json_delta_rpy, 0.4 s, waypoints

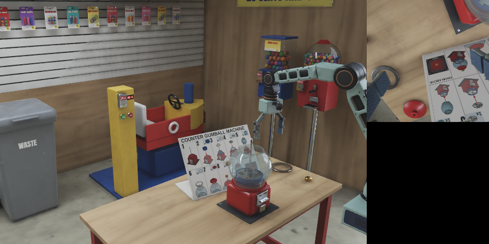R 547 45 1014, -1 1 -100, 19 98 0, 134. Base. Camera -413 1361 1604, 73 -60 -31, -64 -77 0

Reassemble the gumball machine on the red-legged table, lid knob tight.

{"arm": {"position": {"x": 35.3, "y": -115.1, "z": -90.3}, "rotation": {"roll": -0.3, "pitch": -0.5, "yaw": 6.5}, "grip": 0.99}, "base": {"forward": 0.0, "left": 0.2, "turn_left": 0.0}}
